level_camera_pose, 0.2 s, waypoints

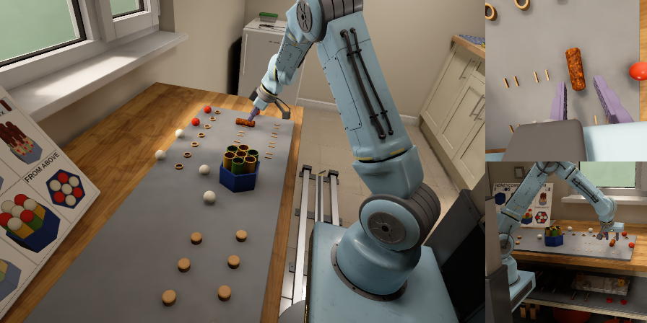R 65 437 863, -41 91 10, 23 -1 97, 39. Base. Camera 495, 5 59 81, 100 -8 0
R516609466459591510523499597039 B500500500

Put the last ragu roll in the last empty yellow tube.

R516613466459591510523499597039
